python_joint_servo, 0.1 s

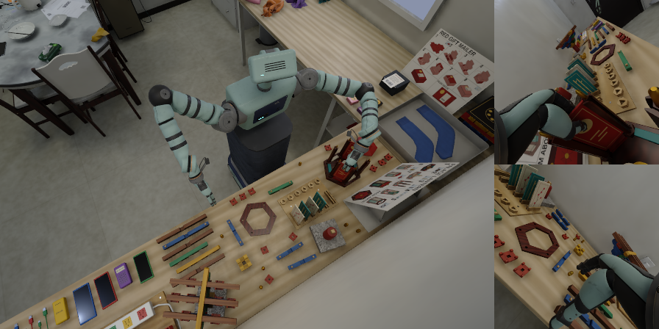R joints 48 147 -74 137 -62 12 171, 315 -460 954, 0 0 -100, 100 0 0, 81, tips 13 -10 103, 18 89 104, 3 90 105. L joints 62 66 -41 104 113 -70 1, 533 174 940, 5 -8 -100, -45 89 -10, 0, tips 13 -34 103, 18 -44 105, 3 -43 105. Torso joints 195. Base. Camera 765 -464 2052, -40 19 -90, 51 86 -4
right.servo_j([0.835, 2.561, -1.286, 2.384, -1.091, 0.215, 2.990])
right.gripper.move(0.081)
right.move_thumb(0.013, -0.010, 0.103)
right.move_index(0.018, 0.089, 0.104)
right.move_middle(0.003, 0.090, 0.105)
left.servo_j([1.083, 1.156, -0.715, 1.813, 1.978, -1.214, 0.013])
left.gripper.move(0.000)
left.move_thumb(0.013, -0.034, 0.103)
left.move_index(0.018, -0.044, 0.105)
left.move_middle(0.003, -0.043, 0.105)
torso.move(0.195)
base.move(0.000, 0.000, 0.000)

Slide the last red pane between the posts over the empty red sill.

right.servo_j([0.834, 2.561, -1.285, 2.384, -1.091, 0.215, 2.991])
left.servo_j([1.078, 1.153, -0.717, 1.811, 1.971, -1.210, 0.008])
left.move_thumb(0.018, -0.072, 0.077)
left.move_index(0.015, -0.017, 0.087)
left.move_middle(0.005, -0.025, 0.094)
